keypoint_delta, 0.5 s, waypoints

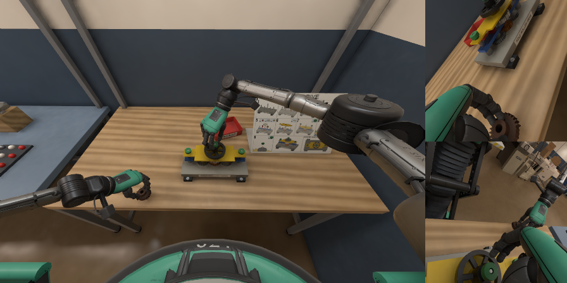R 10 425 373, -1 100 -1, -65 -1 -76, 35, tips 15 21 124, 23 71 125, 7 72 126, -10 40 66, -21 39 59. L -276 544 221, 0 100 0, -59 0 -81, 20, tips 15 -28 124, 24 -63 125, 6 -63 126, -10 -43 56, -22 -41 51. Base. Head 0 47. Camera 606, 0 75 66, 100 0 0

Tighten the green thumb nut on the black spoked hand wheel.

R499510500468500514536501487t500500500m500501500r500500500l500500500 L500500500509499512491499488t501487496i500507498m501506498r500500500l500500500 B500500500 E500499
